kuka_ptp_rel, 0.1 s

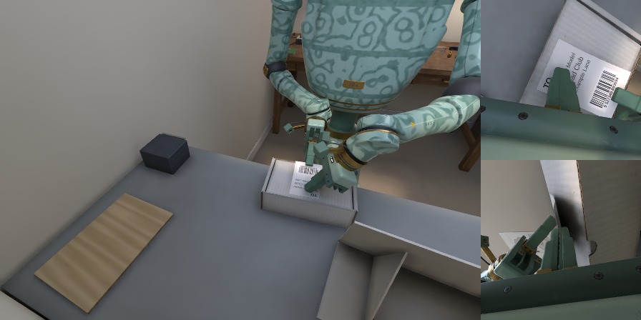R joints -9 13 -45 104 100 49 -27, 386 -67 98, 95 9 -31, -30 -3 -95, 0. L joints 41 5 -51 69 77 -83 -6, 475 -47 93, 5 -50 -86, -94 -31 13, 0. Torso joints 475. Base. Camera 947 -25 559, -70 -32 -64, -39 92 -4

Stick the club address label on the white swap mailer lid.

R: PTP_REL {A1 0.09, A2 0.00, A3 0.02, A4 -0.07, A5 0.14, A6 -0.02, A7 -0.03}
L: PTP_REL {A1 0.04, A2 -0.29, A3 -0.04, A4 -0.54, A5 -0.14, A6 0.27, A7 -0.28}
